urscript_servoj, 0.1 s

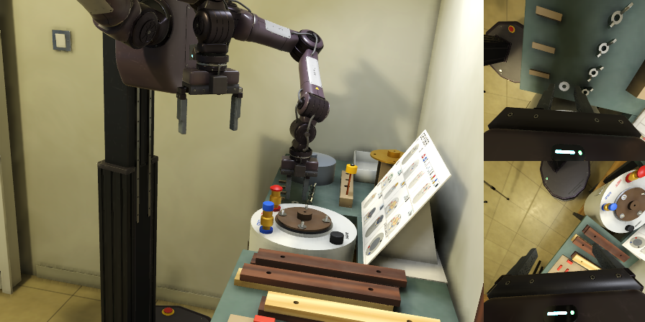R joints 161 66 -146 140 -80 24 -172, 323 -280 1158, 0 -1 -100, 58 82 -1, 110. L joints 72 46 -113 103 -57 -20 78, 377 201 847, 0 0 -100, 91 41 0, 38. Torso joints 853. Base. Camera 833 -1193 1430, -40 86 -31, 90 44 6
servoj([2.8139, 1.1522, -2.5562, 2.4379, -1.4035, 0.4144, -3.0066]) # right
rq_move(0) # right
servoj([1.2648, 0.8072, -1.9725, 1.8035, -0.9962, -0.3432, 1.3606]) # left
rq_move(166) # left
set_torso([0.853])
set_base([0.000, 0.000, 0.0000])

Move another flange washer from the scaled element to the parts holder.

servoj([1.2945, 0.8323, -1.9388, 1.8518, -1.0576, -0.3314, 1.4414]) # left
set_base([0.000, 0.000, 0.0002])
